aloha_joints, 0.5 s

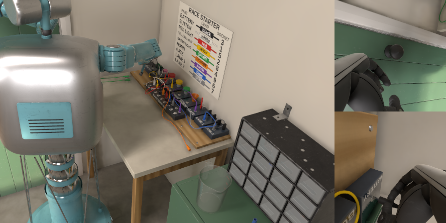R joints 84 40 -119 52 4 -28 50, 693 -501 71, 37 -75 -55, 90 45 0, 1, tips 19 34 107, 19 56 108, 7 45 62. L joints 118 16 -95 129 75 -113 91, 383 102 295, 4 50 -87, -99 10 1, 12, tips 18 -28 107, 17 -66 108, 7 -44 74. Torso joints 317. Base. Camera -1100 -215 994, 80 -18 -58, -16 -98 9
[2.051, 0.279, -1.652, 2.248, 1.316, -1.969, 1.583, 0.13, 0.018, -0.028, 0.107, 0.017, -0.066, 0.108, 0.007, -0.044, 0.074, 1.459, 0.707, -2.084, 0.910, 0.076, -0.487, 0.870, 0.01, 0.019, 0.034, 0.107, 0.019, 0.056, 0.108, 0.007, 0.045, 0.062, 0.317, 0.000, 0.000, 0.000]

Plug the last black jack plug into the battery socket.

[2.051, 0.277, -1.652, 2.245, 1.316, -1.969, 1.581, 0.13, 0.017, -0.028, 0.107, 0.017, -0.066, 0.108, 0.006, -0.044, 0.075, 1.434, 0.697, -2.070, 0.884, 0.050, -0.477, 0.891, 0.00, 0.020, 0.042, 0.103, 0.021, 0.048, 0.103, 0.007, 0.045, 0.063, 0.317, 0.000, 0.000, 0.000]
